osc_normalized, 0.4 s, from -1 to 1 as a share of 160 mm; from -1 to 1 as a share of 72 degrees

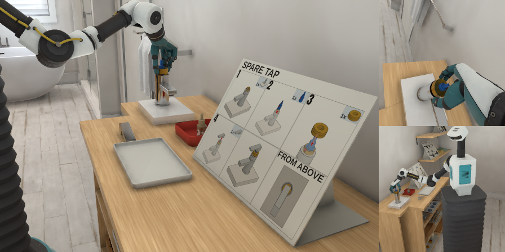R 581 -400 1013, -1 -1 -100, 96 28 -1, 53, tips 15 13 125, 23 81 125, 6 81 125, -10 40 65, -22 39 58. Base. Camera -375 -1354 1286, 71 61 -34, 65 -76 0

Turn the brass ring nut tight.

[0.010, 0.001, -0.001, 0.001, -0.003, 0.440, 0.03, 0.000, 0.029, 0.000, -0.001, -0.036, 0.000, -0.001, -0.031, 0.000, 0.000, 0.000, 0.000, -0.001, -0.001, 0.013, 0.000, 0.000, 0.000]
